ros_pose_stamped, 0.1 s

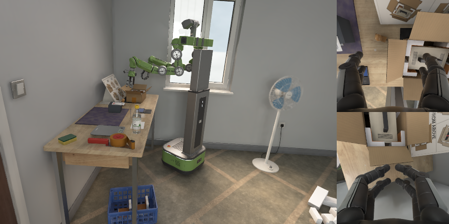R 604 137 227, 13 40 -91, 81 48 33, 9, tips 18 -13 147, 18 12 147, -18 13 147, -18 -13 147. L 438 493 217, 11 8 -99, 59 -81 0, 126, tips 18 74 147, 18 -74 147, -18 -74 146, -18 74 146. Base. Camera -1175 1873 657, 58 -75 -33, -77 -63 6
right_pose: {position: {x: 0.6039, y: 0.1375, z: 0.2267}, orientation: {x: -0.464, y: -0.859, z: -0.213, w: 0.040}}
right_gripper: {position: 0.0095}
right_thumb: {thumb_x: 0.0183, thumb_y: -0.0130, thumb_z: 0.1465}
right_index: {index_x: 0.0184, index_y: 0.0125, index_z: 0.1467}
right_middle: {middle_x: -0.0184, middle_y: 0.0128, middle_z: 0.1465}
right_ring: {ring_x: -0.0184, ring_y: -0.0127, ring_z: 0.1468}
left_pose: {position: {x: 0.4380, y: 0.4933, z: 0.2170}, orientation: {x: -0.948, y: -0.311, z: -0.066, w: 0.023}}
left_gripper: {position: 0.1261}
left_thumb: {thumb_x: 0.0181, thumb_y: 0.0743, thumb_z: 0.1466}
left_index: {index_x: 0.0184, index_y: -0.0743, index_z: 0.1466}
left_middle: {middle_x: -0.0184, middle_y: -0.0740, middle_z: 0.1463}
left_ring: {ring_x: -0.0184, ring_y: 0.0738, ring_z: 0.1463}
base: {forward: 0.0000, left: 0.0000, turn_left: 0.000}

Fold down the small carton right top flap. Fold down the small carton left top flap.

right_pose: {position: {x: 0.6044, y: 0.1384, z: 0.2262}, orientation: {x: -0.464, y: -0.859, z: -0.212, w: 0.040}}
right_gripper: {position: 0.0099}
right_thumb: {thumb_x: 0.0183, thumb_y: -0.0131, thumb_z: 0.1471}
right_index: {index_x: 0.0184, index_y: 0.0128, index_z: 0.1468}
right_middle: {middle_x: -0.0184, middle_y: 0.0127, middle_z: 0.1468}
left_pose: {position: {x: 0.4382, y: 0.4944, z: 0.2163}, orientation: {x: -0.948, y: -0.311, z: -0.065, w: 0.022}}
left_thumb: {thumb_x: 0.0189, thumb_y: 0.0740, thumb_z: 0.1465}
left_index: {index_x: 0.0184, index_y: -0.0745, index_z: 0.1464}
left_middle: {middle_x: -0.0184, middle_y: -0.0743, middle_z: 0.1461}
left_ring: {ring_x: -0.0184, ring_y: 0.0732, ring_z: 0.1463}
base: {forward: -0.0049, left: -0.0130, turn_left: -0.034}
